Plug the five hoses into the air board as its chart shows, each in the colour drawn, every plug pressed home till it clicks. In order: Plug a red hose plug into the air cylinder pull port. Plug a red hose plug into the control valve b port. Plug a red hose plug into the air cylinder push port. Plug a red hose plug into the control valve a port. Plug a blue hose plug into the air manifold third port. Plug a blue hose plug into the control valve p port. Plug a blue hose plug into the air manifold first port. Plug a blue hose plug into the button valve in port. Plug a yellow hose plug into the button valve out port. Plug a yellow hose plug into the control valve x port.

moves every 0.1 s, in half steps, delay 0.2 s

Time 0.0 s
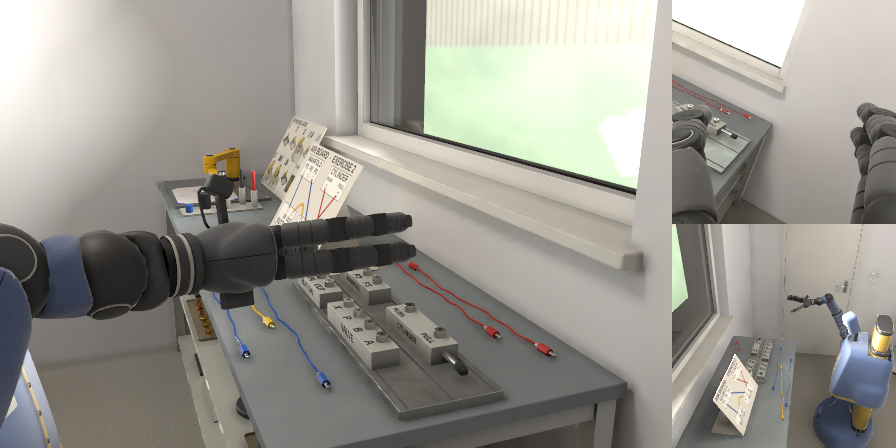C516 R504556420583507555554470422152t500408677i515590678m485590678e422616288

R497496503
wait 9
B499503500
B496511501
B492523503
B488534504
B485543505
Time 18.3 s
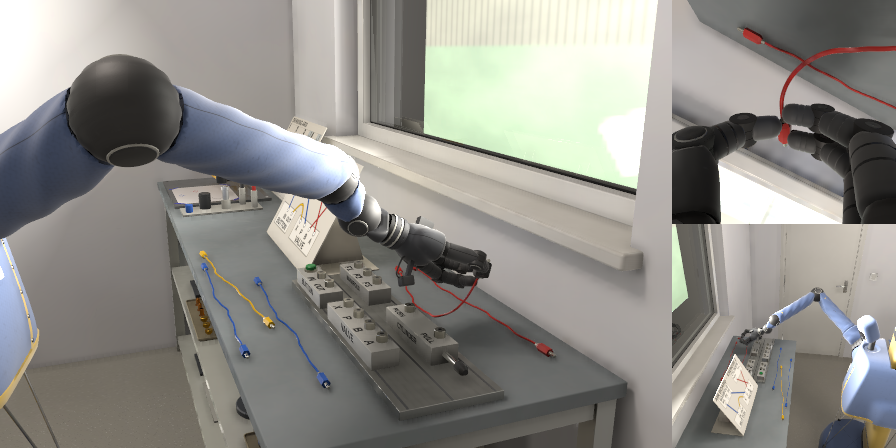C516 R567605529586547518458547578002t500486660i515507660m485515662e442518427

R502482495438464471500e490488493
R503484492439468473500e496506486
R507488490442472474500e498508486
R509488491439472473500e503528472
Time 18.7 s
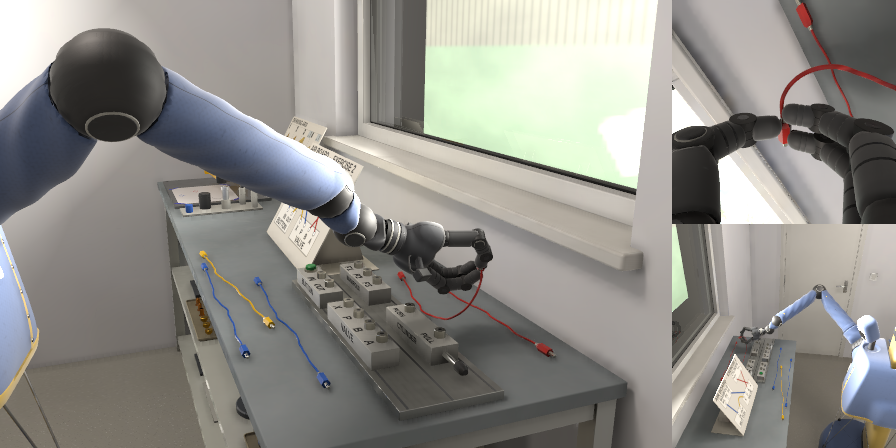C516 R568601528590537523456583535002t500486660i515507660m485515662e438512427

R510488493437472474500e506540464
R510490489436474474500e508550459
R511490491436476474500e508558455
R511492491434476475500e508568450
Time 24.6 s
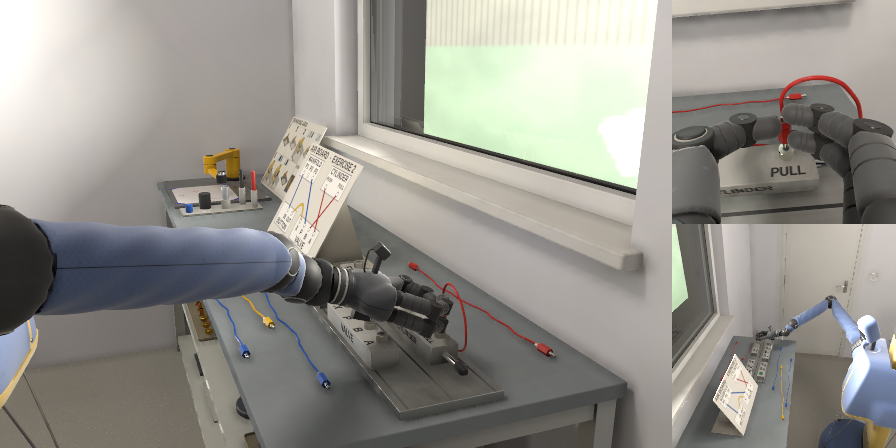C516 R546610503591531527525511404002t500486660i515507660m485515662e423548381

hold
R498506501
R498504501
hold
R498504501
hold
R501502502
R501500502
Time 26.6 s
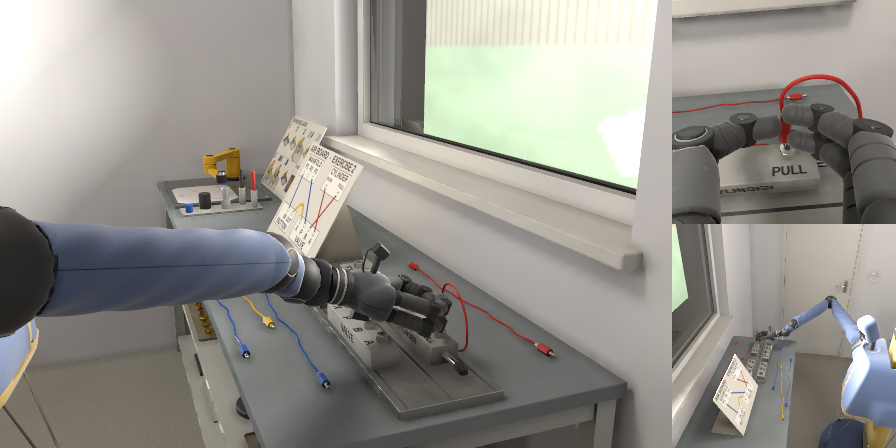C516 R545610503591530527525511404002t500486660i515507660m485515663e423549381

R503500501
hold
R503498501
R504498498
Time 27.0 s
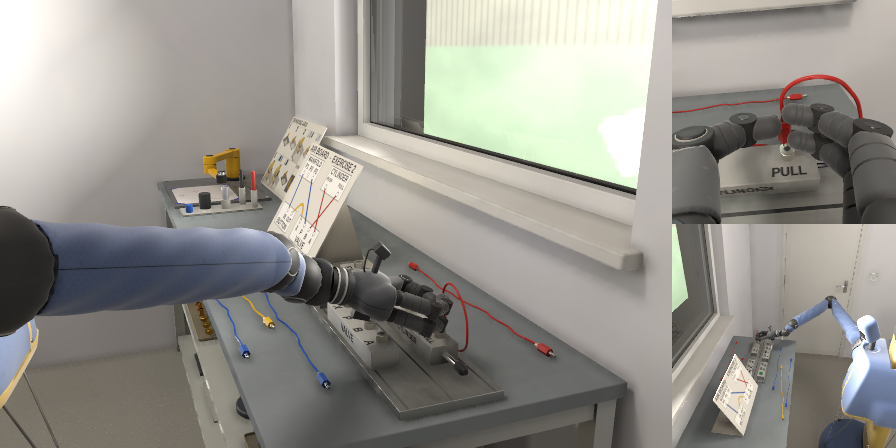C516 R546610503591531528525511404002t500486660i515507661m485515663e423548381

R502496499
R497494499
R495496498t500520486i500486491m500479488
R496498500t500517488i500489492m500482490
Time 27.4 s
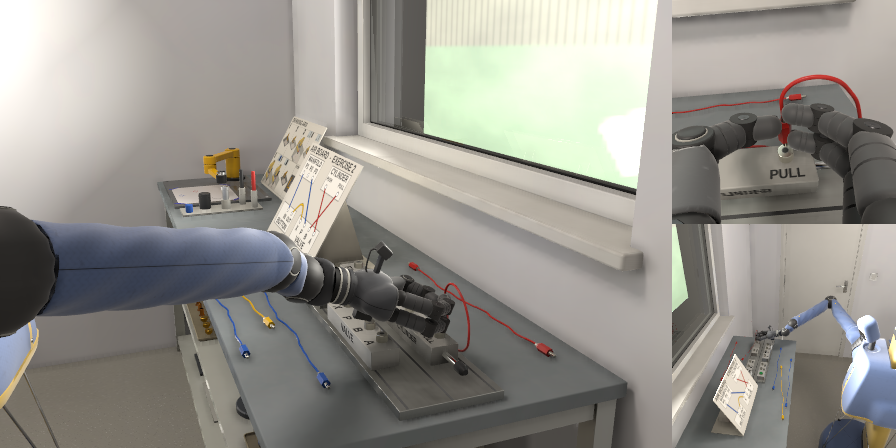C516 R546610503591531527525511404002t500486660i515507661m485515663e423548381

R496502502t500516489i500489493
R498504501
R498504501t500518487i500488492m500481489
R497504503t500520486i500486491m500479488
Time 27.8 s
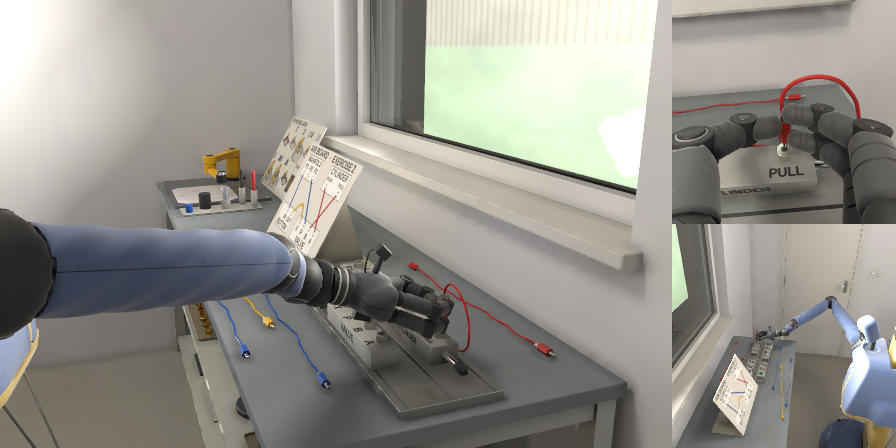C516 R546610503591530527525511404002t500486660i515507661m485515663e422549380

R497502503t500522484i500485490m500478487
R496500500
hold
R495498502
hold
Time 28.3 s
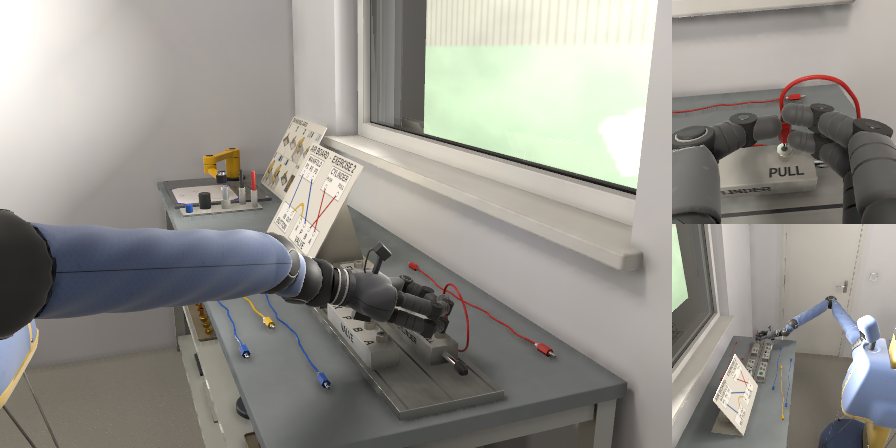C516 R546610503591530527525511404002t500486660i515507660m485515663e422549380

R495496502
R493494503
R493496503
R497498503t500519487i500487492m500480489
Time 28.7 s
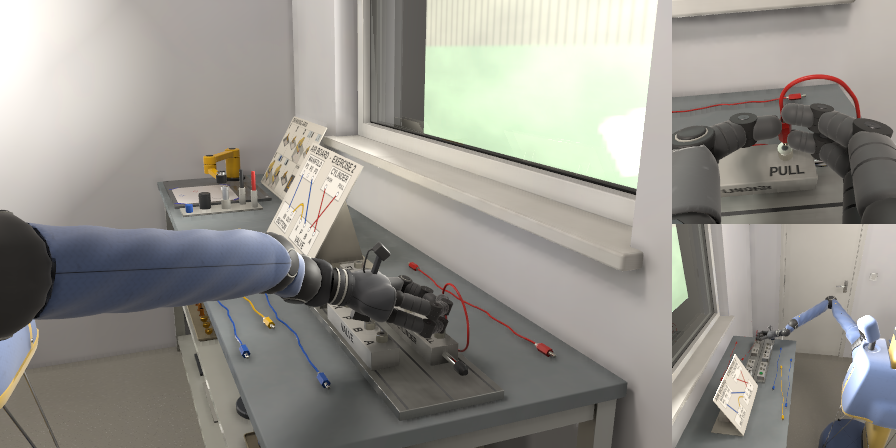C516 R546610503591530527525511404002t500486660i515507660m485515663e422549380

R499502503t500516489i500489493m500482490
R498504501
R500504500t500518487i500488492m500481489
Rt500520486i500487491m500479488
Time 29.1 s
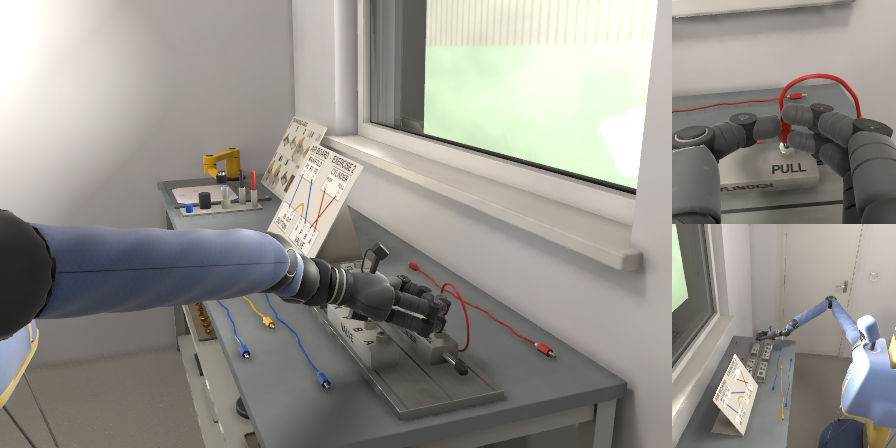C516 R545610503591530527525511404002t500486661i515507661m485515663e422549380

R503502501t500522484i500485490m500478487
R502500504
R502500504
R502498504
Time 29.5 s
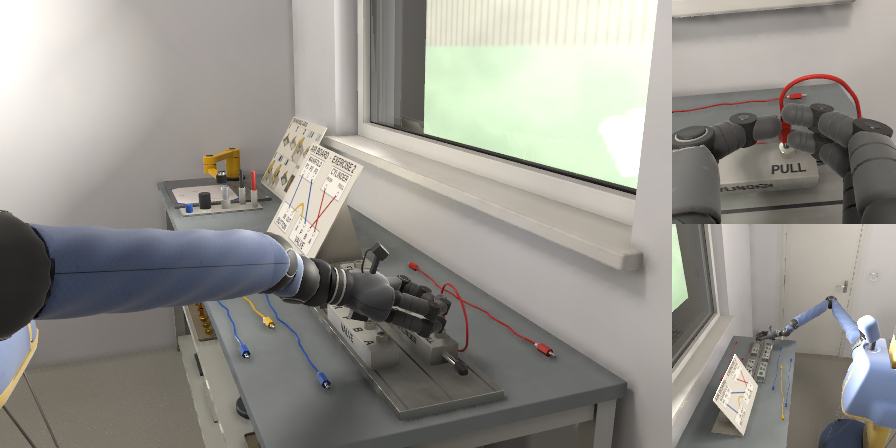C516 R545610503591530528525512404002t500486660i515507661m485515663e422549380

R502496505
hold
R500494504
R497496503t500520486i500486491m500479488
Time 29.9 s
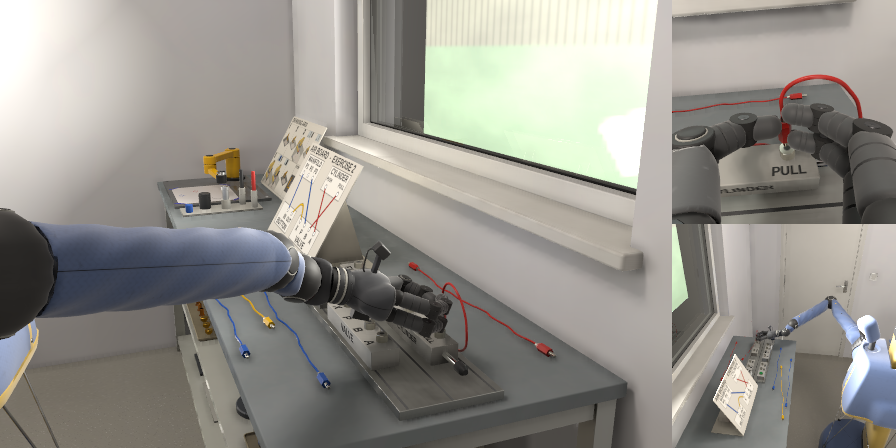C516 R546610503591531527525511404002t500486660i515507661m485515663e423549381

R496498502i500487491
R496500502t500517489i500489493m500482490
R496502502
Rt500518487i500488492m500481489
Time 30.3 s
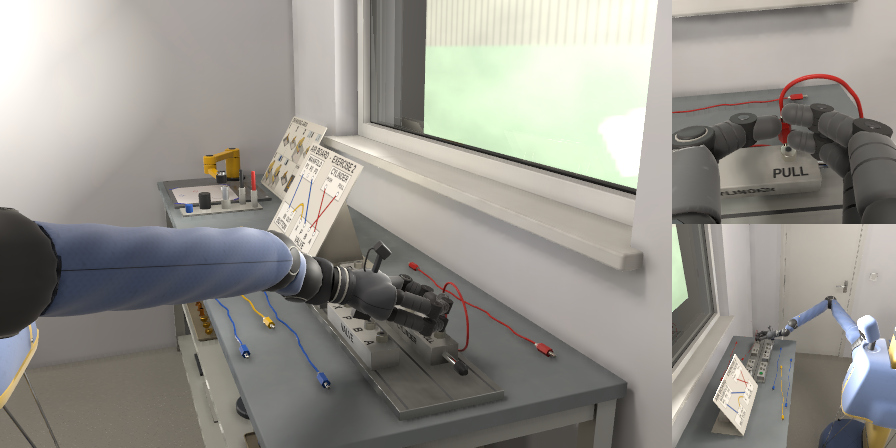C516 R546610504591531527525511404002t500486661i515507661m485515663e423549381

R498504501t500520486i500486491m500479488
R500502500t500522484i500485490m500478487
R500500500
R502500499
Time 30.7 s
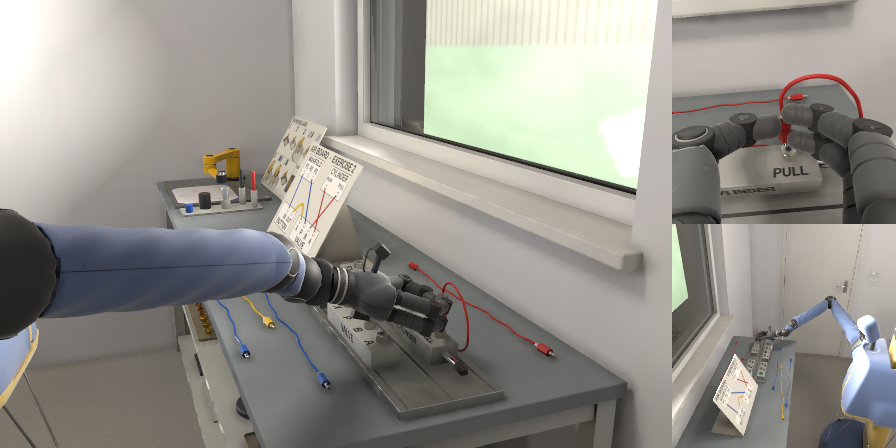C516 R546610504591530527525511404002t500486661i515507661m485515663e423549381

R502498499
R503496497
hold
hold
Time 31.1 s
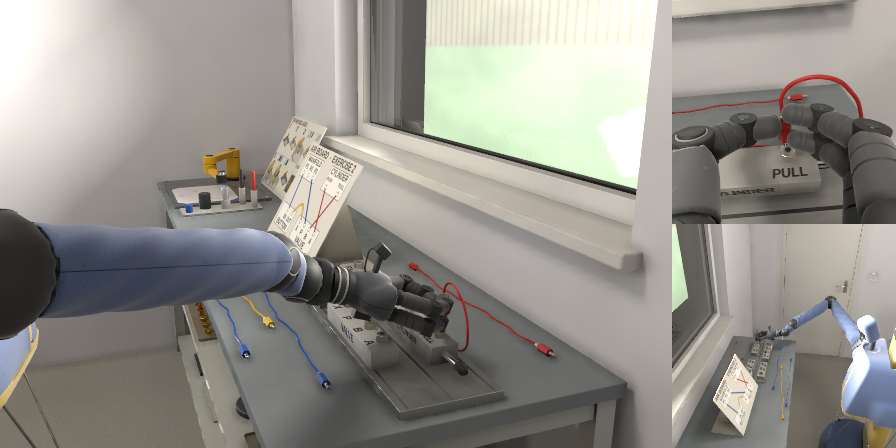C516 R546610504591531528525512404002t500486661i515507661m485514663e423549381

R498494501t500519487i500487492m500480489
R498496501t500517489i500489493m500482491
R498500501
R498502501m500482490
